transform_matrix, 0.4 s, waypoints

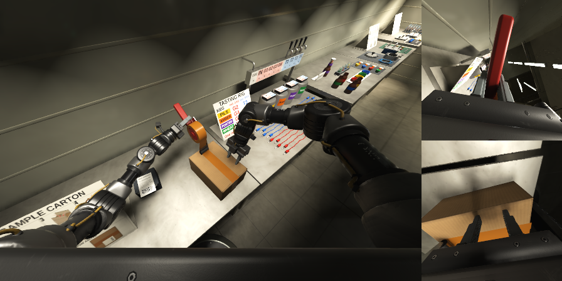R 536 -118 143, -14 16 -98, -74 -67 0, 48. L 705 125 275, 78 -61 13, -43 -38 82, 22. Base. Head 0 50. Camera 124 1 785, 64 0 -76, 0 -100 0
right matrix: 0.658 -0.740 -0.140 0.536 -0.723 -0.673 0.156 -0.118 -0.209 -0.001 -0.978 0.143; gripper: 0.048
left matrix: 0.452 -0.427 0.783 0.705 0.698 -0.378 -0.609 0.125 0.556 0.822 0.127 0.275; gripper: 0.022
base: 0.000 0.000 0.000
head: 0.001 0.873

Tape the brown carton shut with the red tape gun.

right matrix: 0.658 -0.739 -0.143 0.536 -0.723 -0.674 0.155 -0.119 -0.211 0.001 -0.977 0.134
left matrix: 0.488 -0.359 0.796 0.745 0.734 -0.325 -0.597 0.158 0.472 0.875 0.105 0.254; gripper: 0.000
head: -0.001 0.873
